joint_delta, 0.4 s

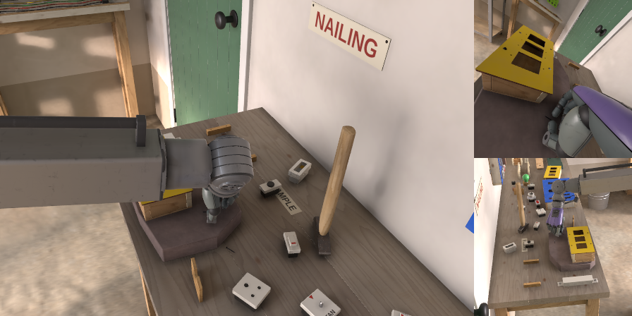R joints 12 82 237 33 -80 -81, 757 -51 35, -10 -5 -99, 42 91 -8, 0, tips 17 36 104, 19 60 104, 6 36 87, -8 32 78, -18 32 70. Torso joints 663. Base. Camera 543 -547 601, 37 69 -62, 89 -45 3

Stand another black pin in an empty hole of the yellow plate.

R500496501500504498500t500500501i499502502m500499500r500500499l500500500 B500500500
